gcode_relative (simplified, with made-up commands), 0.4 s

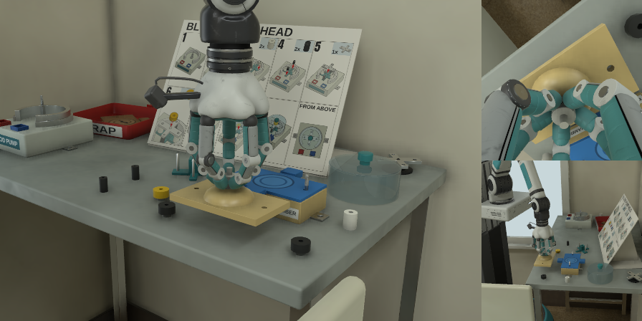R 431 -213 86, 0 0 -100, 96 28 0, 18, tips 0 -14 144, 15 -5 143, 11 15 144, -11 14 144, -14 -5 143. Base. Camera 2 -778 337, 59 75 -30, 79 -62 2

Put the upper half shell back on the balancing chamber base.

G91 G1 X36.3 Y13.1 Z39.4 A0.0 B0.0 C0.0 S2.9
M100 (thumb) 0.0 5.9 -4.1
M100 (index) -6.2 1.9 -6.1
M100 (middle) -4.0 -5.2 -6.1
M100 (ring) 4.1 -6.1 -6.1
M100 (little) 6.0 2.0 -6.0
